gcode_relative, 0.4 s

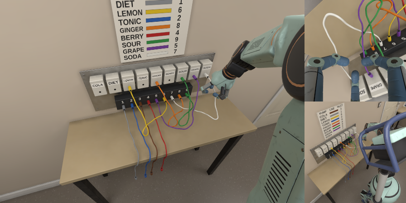R 482 -231 1070, 39 1 -92, 82 46 35, 30, tips 0 -23 133, 20 12 133, -19 11 133. Base. Camera 52 187 1515, 69 -20 -69, -28 -96 0

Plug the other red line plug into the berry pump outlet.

G91 G1 X-98.8 Y29.8 Z-31.9 A8.7 B6.6 C-11.0 S29.4
